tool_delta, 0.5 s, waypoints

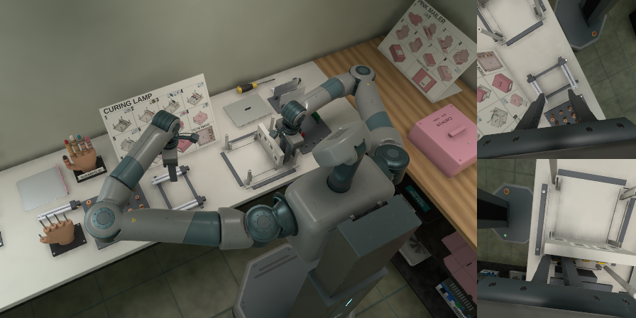R 244 1409 998, 0 100 0, -46 0 89, 25. L -179 1277 825, 0 100 0, 13 0 -99, 60. Base. Camera 1464, 3 82 57, 100 -4 0

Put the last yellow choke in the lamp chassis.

R500500509500500500475 L500500500 B500500500
